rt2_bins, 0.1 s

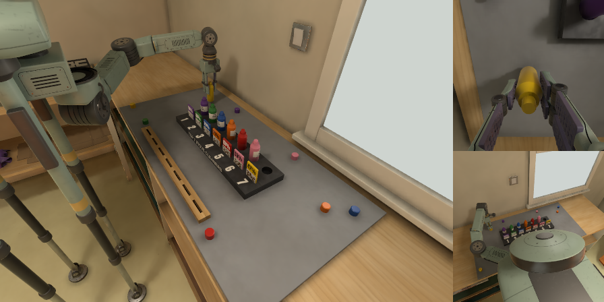R 786 189 99, 0 0 -100, -100 0 0, 33. Base. Camera 242 -784 606, 43 64 -64, 84 -54 2

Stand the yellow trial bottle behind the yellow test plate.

0 126 117 141 128 128 128 195 128 128 128
